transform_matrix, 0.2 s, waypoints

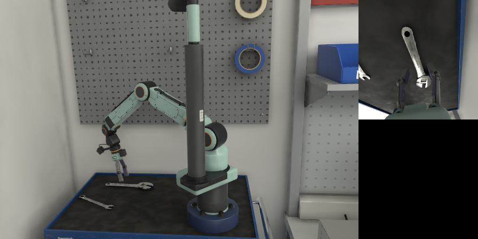R 421 104 1009, -17 -14 -98, 63 -78 0, 43. Camera -715 676 1556, 77 -59 -25, -62 -79 -3
matrix: 0.761 0.625 -0.174 0.421 0.610 -0.780 -0.137 0.104 -0.221 -0.002 -0.975 1.009; gripper: 0.043

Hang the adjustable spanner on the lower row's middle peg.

matrix: 0.760 0.626 -0.173 0.415 0.611 -0.779 -0.136 0.102 -0.221 -0.002 -0.975 0.993
